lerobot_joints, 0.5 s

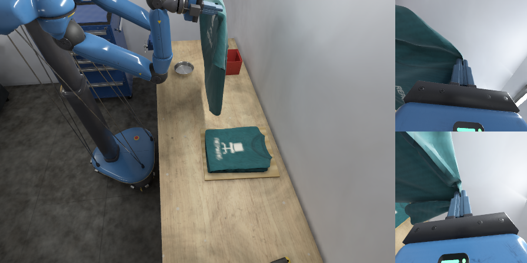R joints 4 54 126 5 -102 90, 650 -238 1593, 98 2 -21, 21 0 98, 3. L joints -7 54 126 -8 -102 -90, 647 180 1591, 98 2 -21, 21 0 98, 2. Torso joints 842. Base. Camera 464 -1059 1991, 9 58 -81, 99 -12 3
{"right_j1.pos": 4.3, "right_j2.pos": 53.8, "right_j3.pos": 126.1, "right_j4.pos": 5.4, "right_j5.pos": -101.7, "right_j6.pos": 90.3, "right_grip.pos": 3, "left_j1.pos": -6.6, "left_j2.pos": 53.7, "left_j3.pos": 126.3, "left_j4.pos": -7.7, "left_j5.pos": -102.3, "left_j6.pos": -90.2, "left_grip.pos": 2, "t1.pos": 842.0, "forward.pos": 0.0, "left.pos": 0.0, "turn_left.pos": 0.0}

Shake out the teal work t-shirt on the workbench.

{"right_j1.pos": 5.0, "right_j2.pos": 50.8, "right_j3.pos": 130.3, "right_j4.pos": 6.0, "right_j5.pos": -102.9, "right_j6.pos": 90.3, "right_grip.pos": 3, "left_j1.pos": -6.4, "left_j2.pos": 50.6, "left_j3.pos": 130.6, "left_j4.pos": -7.6, "left_j5.pos": -103.4, "left_j6.pos": -90.3, "left_grip.pos": 0, "t1.pos": 842.8, "forward.pos": 0.1, "left.pos": -0.1, "turn_left.pos": 0.0}
